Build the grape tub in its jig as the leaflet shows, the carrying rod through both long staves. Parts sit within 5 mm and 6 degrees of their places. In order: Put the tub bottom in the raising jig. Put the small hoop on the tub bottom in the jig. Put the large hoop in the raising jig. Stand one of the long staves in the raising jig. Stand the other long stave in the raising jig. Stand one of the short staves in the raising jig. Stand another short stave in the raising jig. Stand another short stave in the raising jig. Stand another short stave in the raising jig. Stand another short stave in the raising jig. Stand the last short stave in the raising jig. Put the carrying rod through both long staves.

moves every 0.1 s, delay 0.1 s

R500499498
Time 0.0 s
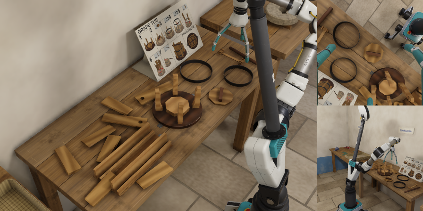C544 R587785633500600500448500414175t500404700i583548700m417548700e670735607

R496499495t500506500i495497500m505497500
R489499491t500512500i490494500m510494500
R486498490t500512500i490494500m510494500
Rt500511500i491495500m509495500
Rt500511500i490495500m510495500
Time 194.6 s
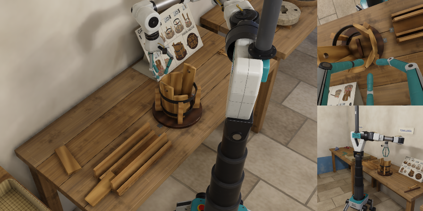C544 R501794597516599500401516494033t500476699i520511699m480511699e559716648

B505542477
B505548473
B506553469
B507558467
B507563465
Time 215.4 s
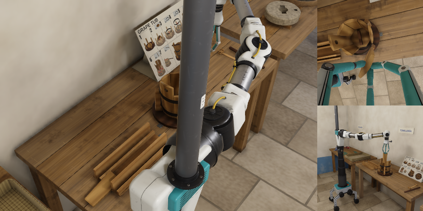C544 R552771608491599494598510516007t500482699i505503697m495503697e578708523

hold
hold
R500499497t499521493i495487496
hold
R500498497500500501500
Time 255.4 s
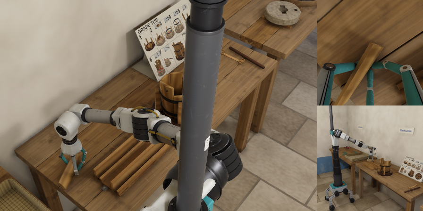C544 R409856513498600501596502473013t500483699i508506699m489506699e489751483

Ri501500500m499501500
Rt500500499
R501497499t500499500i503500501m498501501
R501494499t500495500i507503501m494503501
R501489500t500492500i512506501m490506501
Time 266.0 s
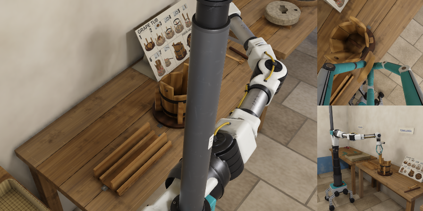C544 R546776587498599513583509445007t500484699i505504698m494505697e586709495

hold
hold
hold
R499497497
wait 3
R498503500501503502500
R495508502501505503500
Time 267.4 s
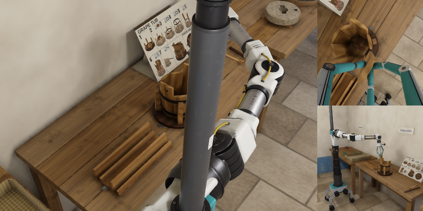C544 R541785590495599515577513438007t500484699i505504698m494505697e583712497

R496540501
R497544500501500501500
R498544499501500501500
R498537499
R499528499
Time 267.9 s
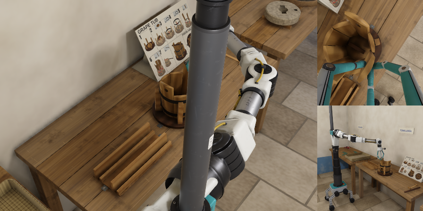C544 R540801591494599515577514438007t500484699i505504698m494505697e580717498

R499516498501500501500
hold
hold
hold
hold
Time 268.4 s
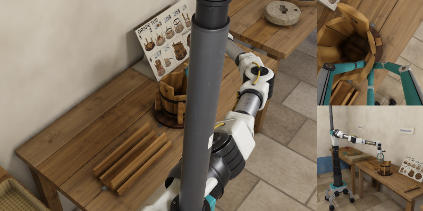C544 R540807592493598516577515438007t500484699i505504698m494505697e580718498

R500498498
R500500498
R500502498500500499500
R499504498
R499505498
R500505498
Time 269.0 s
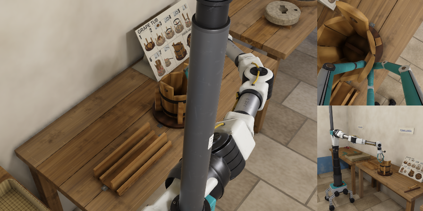C544 R540809592494599516577514438007t500484699i505504698m494505697e579719498

R500504498500500499500
R499502498499500499500
R498500499498500498500
R498498499498500497500
R498497499498500497500
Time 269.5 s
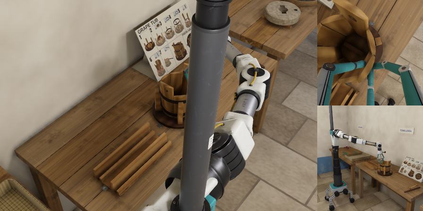C544 R539810592497599514578511438007t500484699i505504698m494505697e576721499

R499499499
R500501498
R500503497501500501500
R502504497
R502504497502501502500
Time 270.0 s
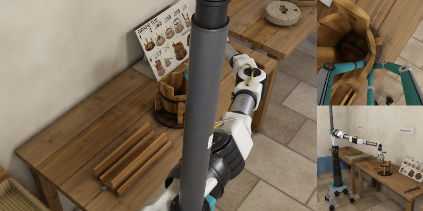C544 R539812592497599513578511438007t500484699i505504698m494505697e575721500

R501505497502500503500
R501506497502500502500
R500506497
R500505498
R500505498
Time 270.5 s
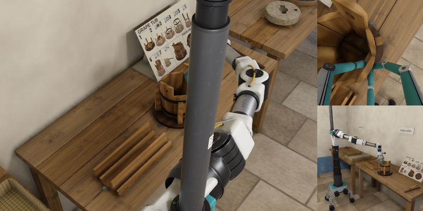C544 R540815592495599515577513438007t500484699i505504698m494505697e577722499

R500505498
R500506498
R500505498
R499504498t499524491i498485496m509482493
R500502498
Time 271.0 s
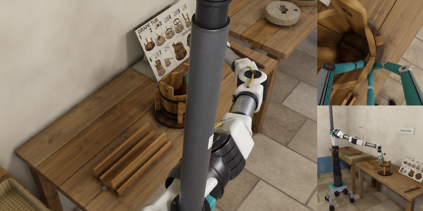C544 R539818592495599515577513438007t500484699i505504698m494505697e576723499

hold
hold
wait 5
Rt500512496i499493498m505491497
Rt500499500i500500501m500500501
Ri501500500m499500500
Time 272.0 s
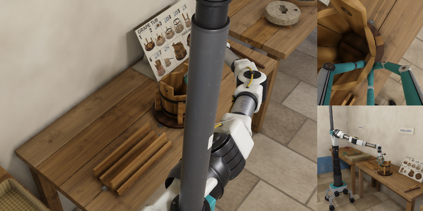C544 R540818592495599515577514438009t500482699i506505698m494505697e576724499

Rt500499500i502501500m498501500
Rt500499500m497501500
Rt500498500i503501500m497501500
Rt500493500i510505501m488506501
Rt500494500i511506501m485508502
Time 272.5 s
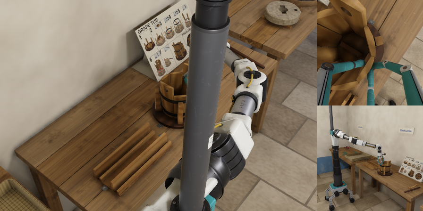C544 R540818592495599515577514438019t500477699i511507698m490507697e576724499

Rt500498500i509504501m485508502
Rt500502500i504502501m494503501
R500495497m501499501
R501490497
R501479496i501500500
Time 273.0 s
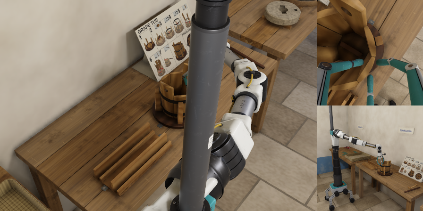C544 R540818592495599515577513438035t500476699i520512700m479513700e576723499

R501465496
R500453496
R501444496
R500447496
R500456497
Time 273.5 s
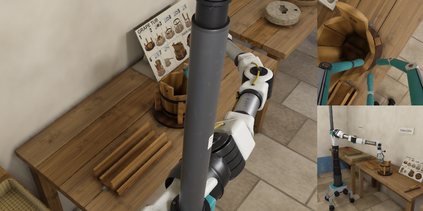C544 R540803591495599516577514438034t500476699i520512699m479512700e581716498

R500471497
R500483498
hold
R500496498
hold
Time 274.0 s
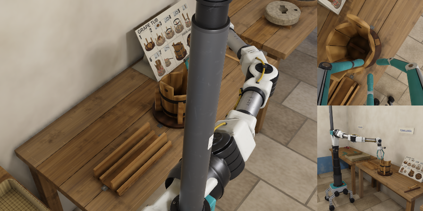C544 R540793591495599515577514438034t500476699i520512699m479512700e581715498

hold
B500499500
B500496500
B501491500
B501486500
B502481500
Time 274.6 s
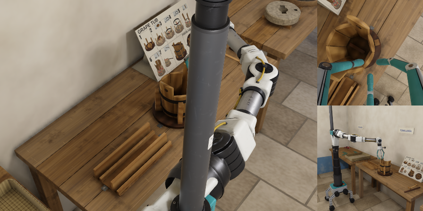C544 R541793592495599516577514438034t500476699i520512699m479512700e583715500

B502476500
B502472500
B503468500
B503464500
B503460500
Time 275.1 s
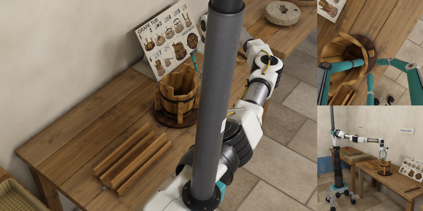C544 R550793605495599515577514438034t500476699i520512699m479512700e592715514

B504457500
B504453500
B504450500
B504447500
B505445499
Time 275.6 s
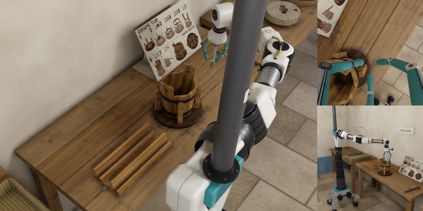C544 R566793628495599515577514438034t500476699i520512699m479512700e607715535

B505443499
B505442500
B505441500
B505440500
B505439500
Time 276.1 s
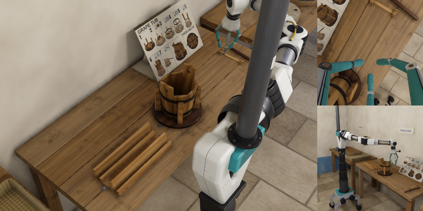C544 R583794651495599515577514438034t500476699i520512699m479512700e625715560

B505439500
B505439500
B505440500
B505441500
B505443500
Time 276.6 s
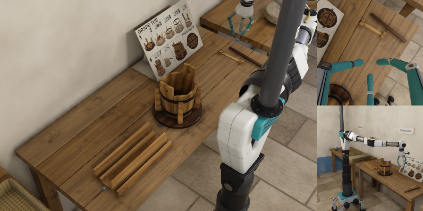C544 R604794680495599515577514438034t500476699i520512699m479512700e645715587

B505445500
B504447499
B504449499
B504452500
B504455500
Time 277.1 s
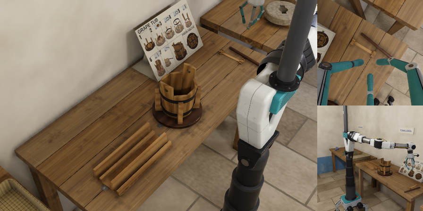C544 R620794704495599515577514438034t500476699i520512699m479512700e661714610

B503459500
B503463500
B503467500
B503471500
B502475500
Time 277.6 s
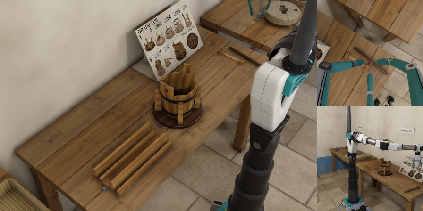C544 R631794718495599515577514438034t500476699i520512699m479512700e673714626

B501480500
B501484500
B501489500
B501494500
hold
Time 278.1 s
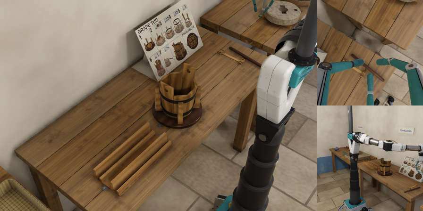C544 R636794726495599515577514438034t500476699i520512699m479512700e678714632

hold
hold
hold
hold
R500506497500495500500
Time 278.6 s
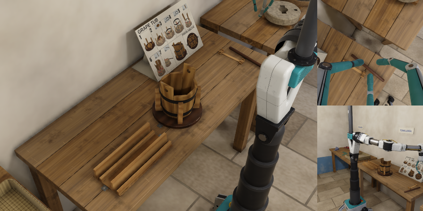C544 R636793725495599515577514438034t500476699i520512699m479512700e677714632

R498514493499488499500
R495530488498475498500
R491544484497463498500
R488557480496453497500
R487566478495446496500
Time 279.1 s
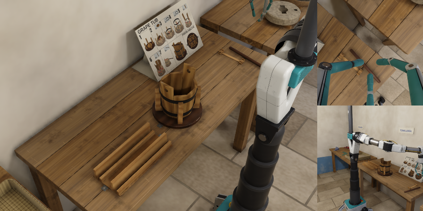C544 R633806721493599510594510469034t500476699i521512699m479512700e675719632

R485570475496442495500
R485571475497441494500
R485568475498444494500
R487561477499449494500
R489547481500459496500
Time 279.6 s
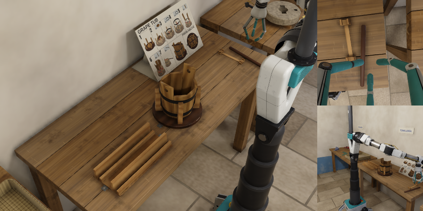C544 R628833712496600501592503539034t500476699i521512699m479512700e666731634

R493533486500471497500
R496518491500483498500
hold
hold
hold
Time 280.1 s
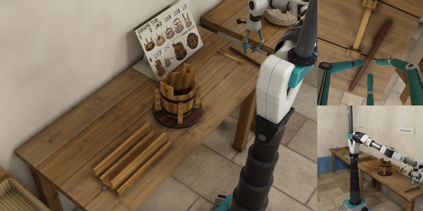C544 R626844709500600500575500567034t500476699i521512699m479512700e662736634

hold
R499504498
R499510498
R499519497
R500523497
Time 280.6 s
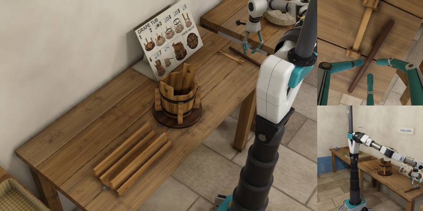C544 R626849709500600500574500567034t500476699i521512699m479512700e660738634

R500523497
R500520498
R500514498
R500508498
hold
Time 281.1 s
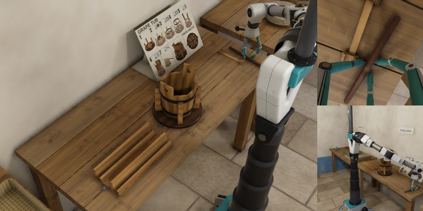C544 R626856709500600500574500567034t500477699i521512699m479512700e656743633

hold
hold
Rt500502500i498499500m503498500
Rt500508500i493496500m508495500
Rt500501500i498499500m502499499
Rt500508497i489494496m511493496
